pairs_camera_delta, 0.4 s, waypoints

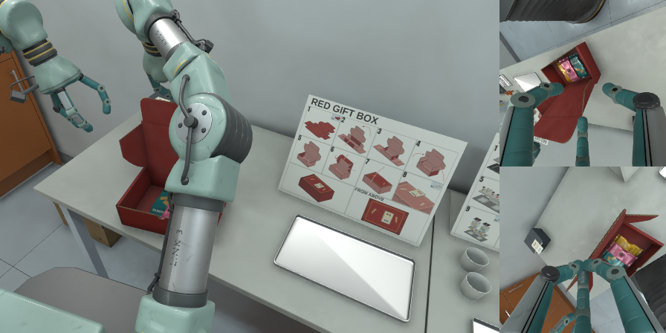R -168 -172 781, 4 41 91, -23 89 -40, 0, tips 0 -6 147, 7 5 147, -6 5 147. L -377 -113 786, 36 75 55, -90 13 41, 68, tips 0 42 147, 36 -21 147, -36 -21 147. Base. Camera 746, 6 -74 -67

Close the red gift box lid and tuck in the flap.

R: position x=-1 y=+22 z=+13 rotation rx=-0.2 ry=+0.0 rz=+0.1 thumb thumb_x=+0 thumb_y=+4 thumb_z=-3 index index_x=-5 index_y=-3 index_z=-3 middle middle_x=+5 middle_y=-3 middle_z=-3 | L: position x=+0 y=+0 z=+0 rotation rx=+0.4 ry=+0.1 rz=+0.5 grip=+1 thumb thumb_x=+0 thumb_y=+0 thumb_z=+0 index index_x=+0 index_y=+0 index_z=+0 middle middle_x=+0 middle_y=+0 middle_z=+0
